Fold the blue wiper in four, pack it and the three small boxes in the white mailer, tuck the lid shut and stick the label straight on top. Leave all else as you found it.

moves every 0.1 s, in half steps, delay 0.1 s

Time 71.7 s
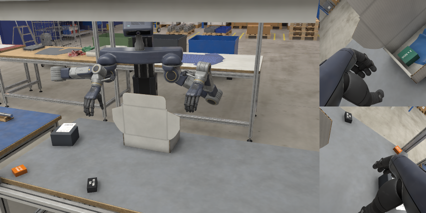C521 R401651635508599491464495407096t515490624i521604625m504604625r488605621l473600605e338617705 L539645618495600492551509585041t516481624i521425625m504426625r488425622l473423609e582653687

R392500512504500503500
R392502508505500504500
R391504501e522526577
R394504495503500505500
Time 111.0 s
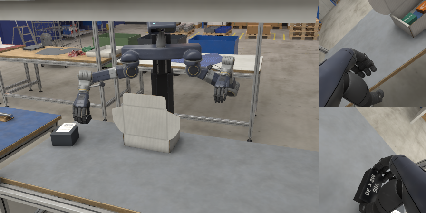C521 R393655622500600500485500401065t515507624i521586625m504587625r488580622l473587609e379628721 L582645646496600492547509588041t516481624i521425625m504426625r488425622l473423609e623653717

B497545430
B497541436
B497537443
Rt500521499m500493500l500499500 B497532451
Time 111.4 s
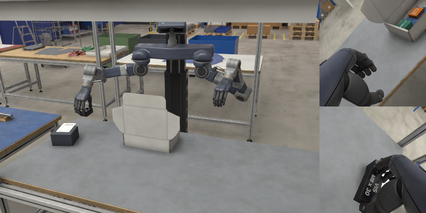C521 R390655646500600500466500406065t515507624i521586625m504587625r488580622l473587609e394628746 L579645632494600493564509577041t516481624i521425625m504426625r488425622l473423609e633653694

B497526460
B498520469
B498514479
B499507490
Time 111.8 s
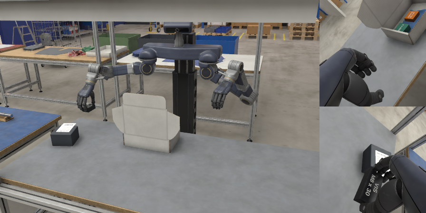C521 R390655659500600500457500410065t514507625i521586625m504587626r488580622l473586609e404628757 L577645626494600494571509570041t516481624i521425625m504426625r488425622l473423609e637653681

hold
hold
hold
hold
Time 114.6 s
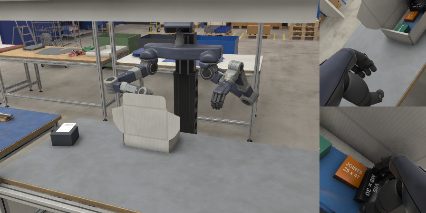C521 R470685620500600500464500407065t515507625i521586625m504587626r488580622l473585609e421635698 L577645626494600494571509570041t516481624i521425625m504426625r488425622l473423609e637653681

hold
hold
R499496503t501516499i499490500m500495500l500499500 L483482498498498501500t499502500i500498500m500498500r500498500l500498500
R499494503t500505500i500497500m500498500l500499500 L463464491498494501500
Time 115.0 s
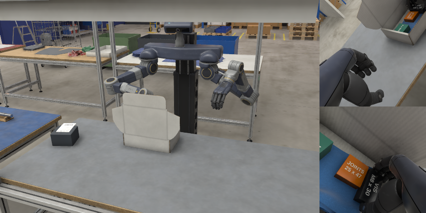C521 R471686620500600500464500407065t515507625i521586625m504587626r488580622l473585609e421635698 L576644625493600493571510570041t515481624i521425625m504425625r488425622l473423610e637652680

R498492501t500499500i500501500m500501500r500501500l500501500 L446446485498492501500i500499500
R498490501t500498500i500502500m500502500r500503500l500503500 L435436482497490502500
R499482503t500497500i500503500m500503500r500504500l500504500 L430430482495488503500
R499468503t500496500i500504500m500504500r500505500l501502500e498480497 L430430482495488503500e476416429
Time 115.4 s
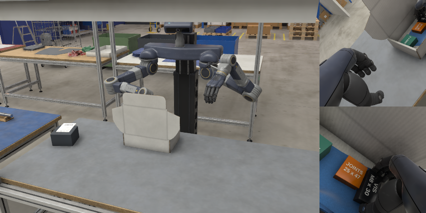C521 R470683620500600500464500407071t515503625i521589625m504590626r488584622l473588609e421634698 L560629620493599490564512575044t515483624i521424625m504424625r488423622l473422610e635638664

R499442503t500491500i500510500m500509500r500515500l500508497e496466493 L430430482495490503500e467416433
R498420505500498500500l499509497e494458494 L429430480495490503500e459418438
R492412511500490500500i500505500r500510500e486458508 L429430480496488505500e452418442
R486416519500482500500l500503499e479462521 L429430480497488504500e445420451
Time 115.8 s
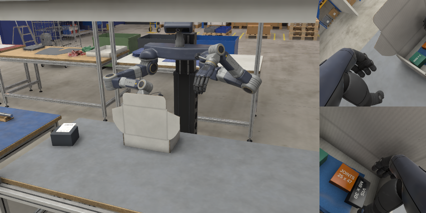C521 R470668620500600499467499405088t515495624i521599625m504598626r488598622l472597606e419626698 L547616615492599487558515580044t515483624i521424625m504424625r488423622l473422610e626619650

R482436529500474500500l500502499 L425436480497490502500e438426454
R478458535500468500500 L419444479495490503500e427440456
R475470537500466500500 L415458474493488504500e413460455
R475474537502466499500 L409472473495486503500e411470460
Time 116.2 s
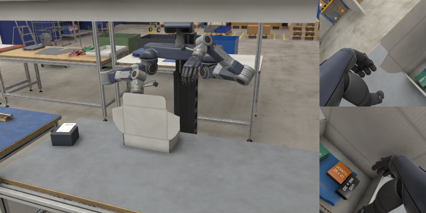C521 R465658627499600499489499401088t515495624i521599625m504598626r488599622l473598606e412622708 L529603610491598484551519584044t515483624i521424625m504424625r488423622l473422610e610605640

R477474536502466499500 L406490472495488503500
R477474536500466500500 L406500472495490503500
R478474535500466500500 L408508471495488503500
R477474536500466500500 L406510472495488503500
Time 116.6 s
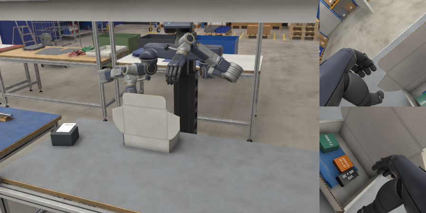C521 R460652635500600500515500401088t515495624i521599625m504598626r488599622l473598606e408624718 L509603603491598480543522588044t515483624i521424625m504424625r488423622l473422610e592600635

R477476536500466500500 L406512472495490503500e420486492
R478476535500468500500 L409514473495490503500e420488496
R482478529502474499500 L426512477495490503500e431494500
R487484521502480499500 L446508482
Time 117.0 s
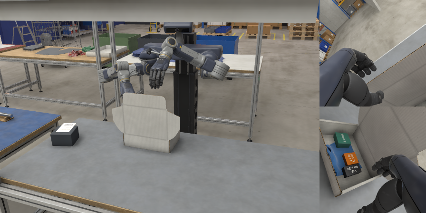C521 R454647642500600500539500408088t515495624i521599625m504598626r488599622l473598606e405626726 L487606596491597477535525590044t515483624i521424625m504424625r488423622l473422610e574597634

R495492512500488500500 L474504490497498502500
hold
hold
hold
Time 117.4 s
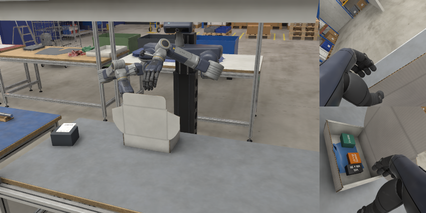C521 R454646643500600499543499410088t515495624i521599625m504598626r488599622l473598606e405626727 L485606595491597475535526590044t515483624i521424625m504424625r488423622l473422610e571597634

hold
hold
hold
L503500501
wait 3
R503506501500492500500t500505500i500495500m500496499r500496500l500495502 L501514497500498500500t500495500i500504500m500505500r500505500l500504500
R505514497499484498500 L497530495
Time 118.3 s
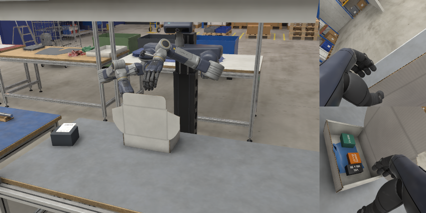C521 R454646643500600499543499410088t515495625i521598625m504598626r488599622l473598606e405627727 L485606595491596475534526590044t515483624i521424625m504424625r488423622l473422610e571598634

R506524494496476497500i500495500m500496500r500496500l500495502e506524494 L495540491500498500500i500504500m500505500r500505500
R508528493495470496500t500504500i500495500m500495500r500496500l499494501e508530493 L497538490t500497500i500504500m500505500r500505500l500504500
R508530493495468496500t500504500i500495500m500495500r500496500l499495501e510536490 L499532494t500497500i500504500m500504500r500505500l500504500
R510530492495466496500t500504500i500495500m500495500r500496500l499498500e511534487 L501522497i500504500m500505500r500505500l500504500
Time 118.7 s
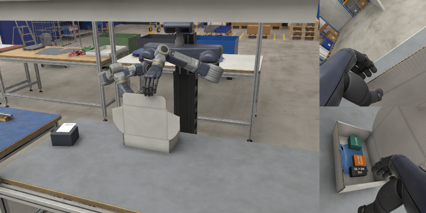C521 R455652641503600498560496420075t515501625i521591625m504592625r488593622l473586610e407633726 L484615593491597475533526591032t515478624i521430625m504431625r488431622l473427610e571602633

R508530493495466496500t500504500i500495500m500495500r500496500l499502499e511530487 Lt500497500i500504500m500505500r500505500l500505500
R507530492495468496500t500504500i500495500m500495500r500496500l499503498e513526482 L503502501i500504500m500505500r500505500l500505500
R507530492495468496500t500504500i500495500m500495500r500495500l499503498e513522479 Lt500497500i500504500m500505500r500505500l500505500
R508530493497466495500t500504500i500495500m500495500r500495500l499507498e514520476 Lt500497500i500504500m500505500r500505500l500506500
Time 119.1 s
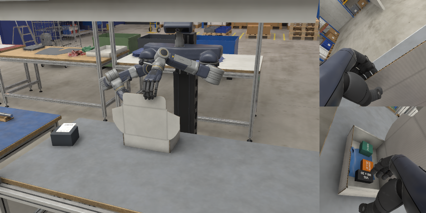C521 R457659639507600495578491438064t515506625i521584625m504585625r488588622l473582611e409639723 L484617592491597475533526591024t515475624i521435625m504437625r488437622l472433610e571603633

R510532492497466495500t500504500i500495500m500495500r500495500l499508498e515518473 Li500504500m500505500r500505500l500506500
R509534491495468496500t500504500i500495500m500495500r500495500 Lt500497500i500504500m500505500r500505500l500506500
R505544493496474497500t500504500i500495500m500495500r500495500 Lt500497500i500504500m500505500r500505500l500506500
R504552495496480497500t500504500i500495500m500495500r500495500 Lt500496500i500504500m500505500r500505500l500506500
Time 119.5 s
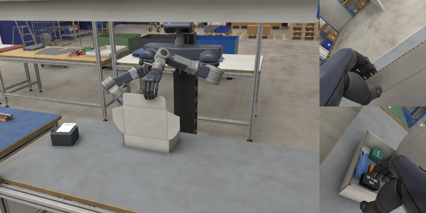C521 R458666637512599495590487459053t515511625i521578625m504579625r488581622l472590609e413644718 L484617592491597475533526591015t515471624i521440625m504444625r488443622l472441610e571603633

R503546498497488499500t500504500i500495500m500495500r500495500 Lt500496500i500504500m500505500r500505500l500506500
R503534501t500504500i500495500m500495500r500495500 Lt500496500i500505500
R501518502t500504500i500495500m500495500r500495500 Lt500496500i500505500
R501504502t500504500i500495500m500495500r500495500 Lt500496500i500505500
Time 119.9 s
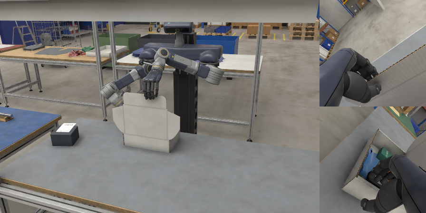C521 R459676636513599495593486466041t515516625i521572625m504573625r488575622l472590609e415648718 L484617592491597475533526591005t515467624i521445625m504449625r488449622l472447610e571603633

Rt500504500i500495500m500495500r500495500 Lt500499500i500501500r500503500l501502499
Rt500504500i500495500m500495500r500495500 Lt500496499i500501499m500502499r500504500
Rt500505500i500495500m500495500r500495500 Lt501491497i499503498m500503499
Rt500505500i500495500m500495500r500494500 Lt501489497i499504498m500503499r500503499
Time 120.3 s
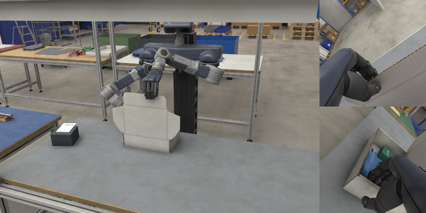C521 R458676636513599495593486466030t515520625i521565625m504566625r488568622l472590609e415648718 L484617592491597475533526591002t515466624i521448625m504450625r488450622l472448609e571603633

Rt500505500i500495500m500495500r500495500 Lr500503498
Rt500505500i500494500m500495500r500494500 Lt501489497m501503499r501504498
Rt500505500i500494500m500495500r500494500
Rt500505500i500494500m500495500r500494500 Li500503499r501503499
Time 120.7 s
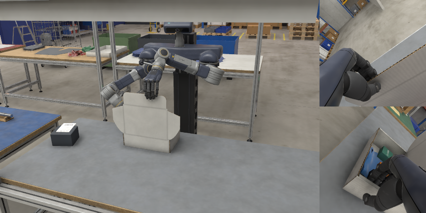C521 R458676636513599495593486466018t515527625i521559626m504560625r488561622l472590609e415648718 L484617592491597475534526590000t515465624i520450624m504451625r487450622l472448609e571603633

Rt500505500i500499500m500495500r500494500 Lm500503498
Rt500505500m500499500r500494500 L502498503
Rt500505499i500500499r500499499 L506500510493498504500
Rt500505499 L508502518483498507500
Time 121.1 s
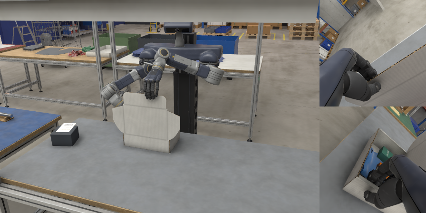C521 R459676636513599495593486466009t515533625i521557626m504557626r488556623l472590609e415648718 L484617593491596475533527590000t515465624i520450624m504451625r488450623l472448609e572604633

Rt500501500i500498500m500499500r500498499 L512506525475498509500
Rt500503499i500495499m500497499r500498499 L513508532469500510500e533512498
Rt500508498i500493498m500496498 L515512535467500511500e531512499
R501500502t501511497i499493497m500495498r500497499 L514516533466498512500e529516498
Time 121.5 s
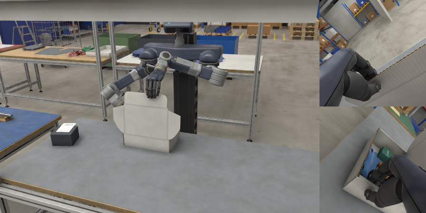C521 R459676636513599495593486466007t515534624i521556626m504557626r488557622l472590609e415648718 L486618598484588456531547583000t515465624i520450624m504451625r488450623l472447609e579606632

L512520530467498514500e520520498
Rt501510497i499493498 L513526527468498513500
L512534525467498511500
L510538522467498511500
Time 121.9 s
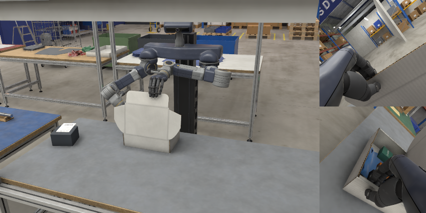C521 R459676636513599495593486466006t515535624i520556626m504556626r487557622l472590609e415648717 L488619604476572435525569568000t515464624i520450624m504450625r487450623l472446610e582610632

L508542518470498512500e496530497
L508548514470498512500e492534498
L505552509468498513500e489538497
Re497498499 L503550505468500513500e486536499
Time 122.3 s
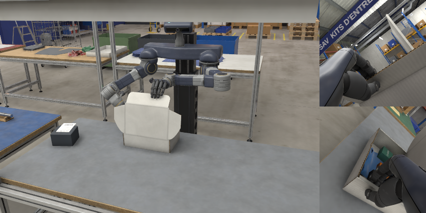C521 R459676636513599495593486466006t515535624i521555626m504556626r487556622l472590609e415648717 L490625608471551419518586548000t515462623i520448625m504449626r487449623l472448609e581616631

Re498496501 L504548503468500513500e481538499
L504546503468498513500e479538500
L501550497468498513500
L498550492467500511500e478554505
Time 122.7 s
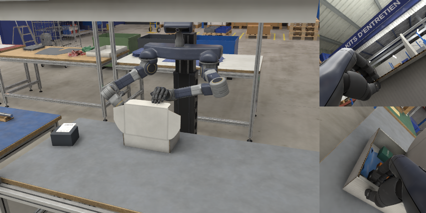C521 R459676636513599495593486466005t515535624i521555626m504556626r487556622l472590609e415647718 L490633609467526409509597525000t516464624i520449625m504448626r487449623l473449609e577623632

L497548490474500507500i500504499r500503499e489562509
L497542490483500507500e499560510
L498530492e498538508
L500518496502500499500e502516503
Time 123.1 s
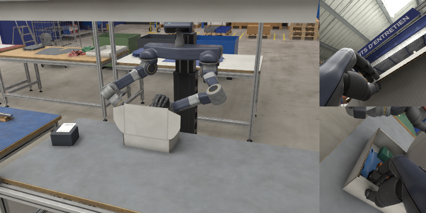C521 R459676636513599495593486466005t515535624i521555626m504556626r487556622l472590609e415648717 L490639608466505406502600505006t515465624i521446626m504443627r486446624l473449609e576634633

Lm500511496r501507497
hold
hold
Le517534509
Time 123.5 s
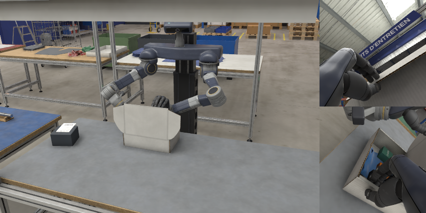C521 R459676636513599495593486466005t515535624i521555626m504556626r487556622l472590609e415648717 L489639608466505406502600504006t515466624i521446626m503443628r486447624l473449609e576634633

Le532566521
Le534578529
Le531580535
Le528582542
